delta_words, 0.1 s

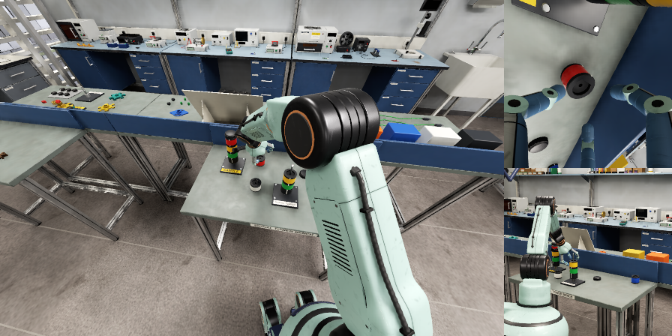R 38 551 601, 20 85 50, 31 -53 79, 66, tips 0 -41 146, 35 20 147, -36 20 147. Base. Camera 1501, 0 74 67, 100 0 0

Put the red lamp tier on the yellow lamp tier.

R down 28 away 4 tipaway 0 close 1i500500500m500500500
